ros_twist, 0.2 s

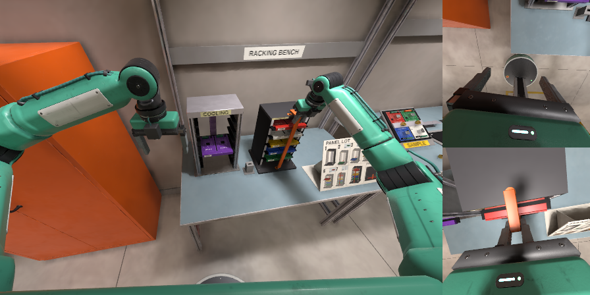R 743 -390 1136, 33 5 -94, 14 -99 0, 20. L 475 159 1211, 0 0 -100, 0 -100 0, 110. Base. Camera 140 -3 1527, 73 -2 -68, -3 -100 0

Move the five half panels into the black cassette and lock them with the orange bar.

right_twist: {linear: {x: 0.021, y: 0.010, z: 0.000}, angular: {x: 0.00, y: 0.00, z: 0.00}}
right_gripper: {position: 0.000}
left_twist: {linear: {x: 0.000, y: 0.000, z: 0.000}, angular: {x: 0.00, y: 0.00, z: 0.00}}
left_gripper: {position: 0.110}
cmd_vel: {linear: {x: 0.000, y: 0.000}, angular: {z: 0.00}}
